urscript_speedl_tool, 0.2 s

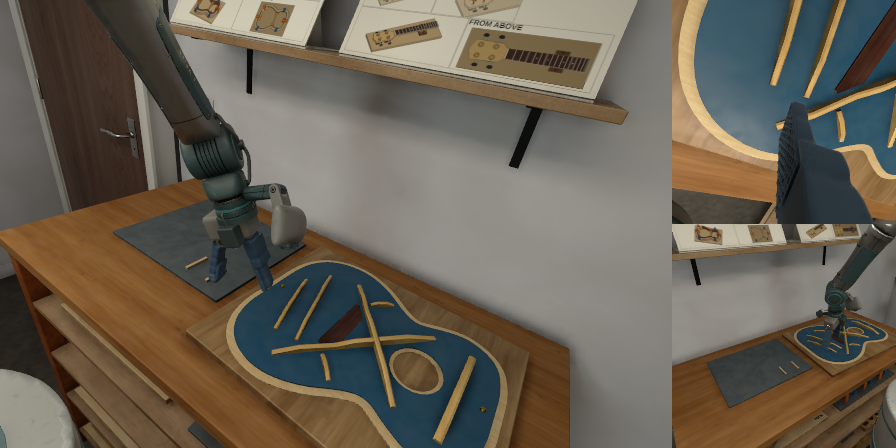R -77 412 505, 36 93 -5, 89 -36 -29, 90. Base. Camera 548, 7 47 88, 99 -14 0

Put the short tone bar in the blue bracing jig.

halt
